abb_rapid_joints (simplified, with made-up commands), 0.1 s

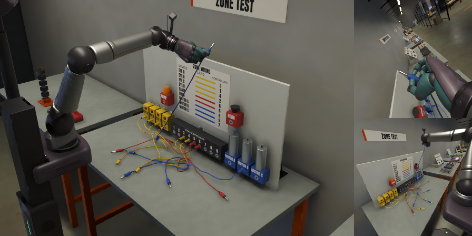R joints 73 31 79 80 78 -72 -22, 584 -348 629, 82 -45 -35, -48 -88 0, 3, tips 18 33 107, 19 57 109, 7 45 63, -10 43 56, -22 42 51. Torso joints 800. Base. Camera -447 -1404 1077, 56 69 -45, 77 -64 -2
MoveAbsJ [72.6,30.8,79.5,79.8,77.6,-72.4,-21.5], v10, fine, tool0;
g_MoveTo 3.0;
Set_thumb [17.6,33.4,106.9];
Set_index [18.6,57.3,109.1];
Set_middle [6.5,45.4,62.6];
Set_ring [-10.0,43.5,55.9];
Set_little [-21.7,41.7,50.8];
Set_torso [800.2];
Set_base [0.0,0.0,0.0];

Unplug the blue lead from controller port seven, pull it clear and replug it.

MoveAbsJ [72.7,30.8,79.5,79.8,77.6,-72.4,-21.6], v10, fine, tool0;
g_MoveTo 0.0;
Set_thumb [18.8,54.0,93.4];
Set_index [23.3,35.1,91.0];
Set_middle [6.6,45.4,62.7];
Set_ring [-10.1,43.6,55.8];
Set_little [-21.2,41.7,50.9];
Set_base [-0.1,0.0,0.0];
